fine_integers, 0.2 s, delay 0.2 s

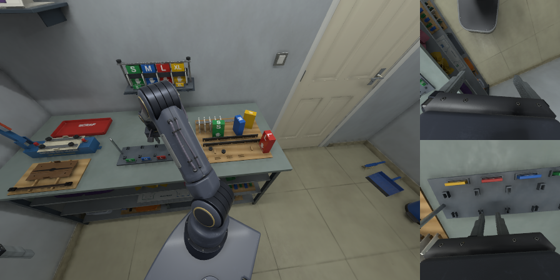R 511 -429 99, 7 -11 -99, 84 55 0, 24. L 409 175 302, 0 0 -100, 0 100 0, 110. Base. Head -63 49. Camera 8 -70 737, 29 -59 -75, -89 -45 0
51094,-42919,9888,14366,26601,-939,2371,40927,17520,30189,0,-31395,-1,11000,0,0,0,-11058,8537

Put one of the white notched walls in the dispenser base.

47319,-52286,11105,14018,25961,-1459,2371,40911,17532,30192,0,-31407,0,11000,-15,-13,1,-11037,8538
